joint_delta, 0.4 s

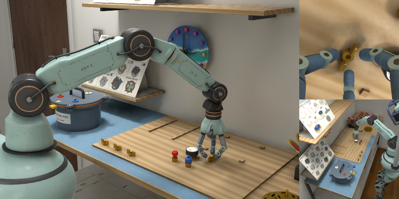R joints 29 59 66 3 51 -117, 555 -311 40, 0 -1 -100, 5 100 -1, 35, tips 0 -26 146, 22 13 146, -22 12 147. Torso joints 313. Base. Camera -560 -1015 658, 70 65 -29, 68 -74 0

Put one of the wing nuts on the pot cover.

R499516495500487500501t500499500i501500499m500500499
